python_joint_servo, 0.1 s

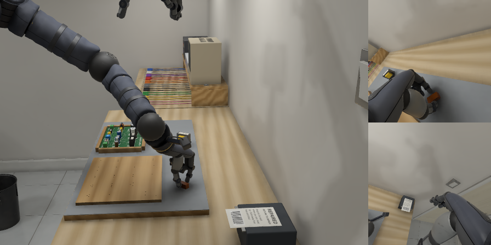R joints 104 12 -74 82 -114 96 -115, 591 12 528, 0 0 -100, 100 0 0, 96, tips 15 -12 123, 21 106 124, 4 106 125, -13 107 122, -28 104 102. L joints 51 23 -79 66 24 -86 116, 592 231 38, 0 0 -100, -42 -91 0, 10, tips 15 -29 124, 15 -64 125, 6 -44 74, -10 -40 66, -22 -39 59. Torso joints 833. Camera 878 -752 585, -26 91 -34, 96 27 -2
right.servo_j([1.807, 0.214, -1.299, 1.434, -1.993, 1.682, -2.001])
right.gripper.move(0.096)
right.move_thumb(0.015, -0.012, 0.123)
right.move_index(0.021, 0.106, 0.124)
right.move_middle(0.004, 0.106, 0.125)
right.move_ring(-0.013, 0.107, 0.122)
right.move_little(-0.028, 0.104, 0.102)
left.servo_j([0.895, 0.399, -1.379, 1.150, 0.424, -1.509, 2.033])
left.gripper.move(0.010)
left.move_thumb(0.015, -0.029, 0.124)
left.move_index(0.015, -0.064, 0.125)
left.move_middle(0.006, -0.044, 0.074)
left.move_ring(-0.010, -0.040, 0.066)
left.move_little(-0.022, -0.039, 0.059)
torso.move(0.833)

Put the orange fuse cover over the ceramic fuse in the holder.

left.servo_j([0.890, 0.393, -1.380, 1.135, 0.418, -1.497, 2.035])
left.gripper.move(0.005)
left.move_thumb(0.015, -0.033, 0.124)
left.move_index(0.015, -0.060, 0.125)
left.move_middle(0.006, -0.044, 0.075)
left.move_ring(-0.010, -0.040, 0.065)
left.move_little(-0.021, -0.039, 0.059)
